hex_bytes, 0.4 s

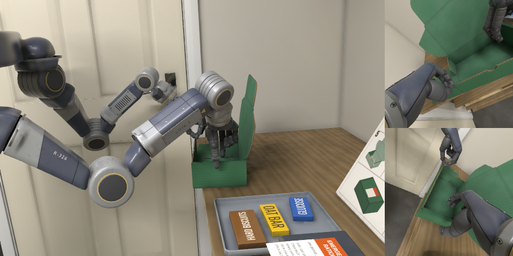R 48 345 921, 1 100 1, 18 -1 98, 61, tips 15 8 124, 24 84 125, 6 84 125, -10 41 66, -21 39 60. L -16 345 1141, 11 99 -2, -99 11 -7, 0, tips 16 -47 119, 23 -54 123, 5 -55 122, -10 -40 63, -21 -39 57. Base. Camera 1247, -2 27 96, 100 6 0

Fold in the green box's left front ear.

8008008008008008005FE80080080080080080080080080080080080080080080067D7E67DCA639679F9DBC7DE91587D81A74984681078A8458017F381F7FB809823800800800
